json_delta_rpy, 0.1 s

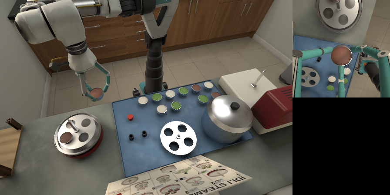R 477 -471 256, 0 1 -100, -91 41 0, 48, tips 0 -30 199, 26 15 199, -27 16 199. Base. Camera 922 -424 734, -58 21 -79, 36 93 -1

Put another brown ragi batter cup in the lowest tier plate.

{"arm": {"position": {"x": -2.4, "y": -23.3, "z": -1.0}, "rotation": {"roll": -0.2, "pitch": -0.5, "yaw": -1.0}, "grip": 0.19}}
